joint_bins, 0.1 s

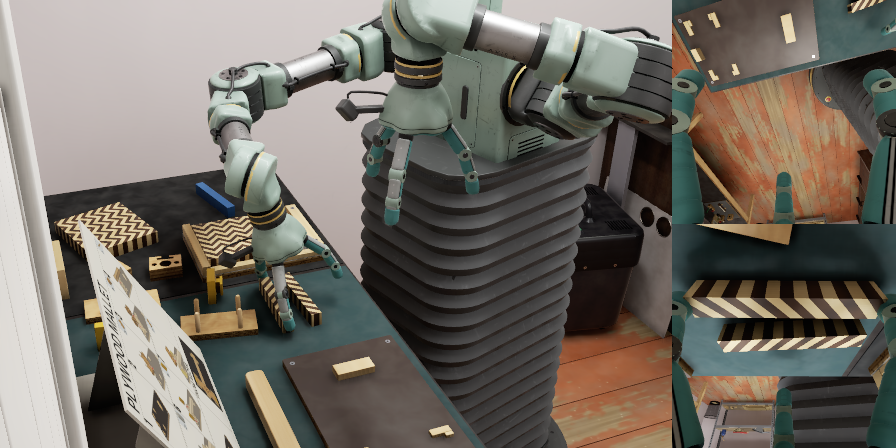R joints 84 7 -93 76 -110 104 -9, 465 42 36, -29 9 -95, -69 -70 15, 142, tips 0 -87 144, 75 46 143, -62 36 149. L joints 128 50 -102 98 -111 130 -89, 451 297 322, 0 0 -100, 0 -100 0, 142, tips 0 82 147, 71 -41 147, -71 -41 147. Torso joints 349. Base. Camera 1146 1043 812, -53 -70 -47, -80 60 0

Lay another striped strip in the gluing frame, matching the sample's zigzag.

133 135 131 139 130 131 131 239 128 128 128 128 128 128 128 128 128 128 128 128 128 128 128 128 255 128 128 128 128 128 128 128 128 128 128 128 128 128
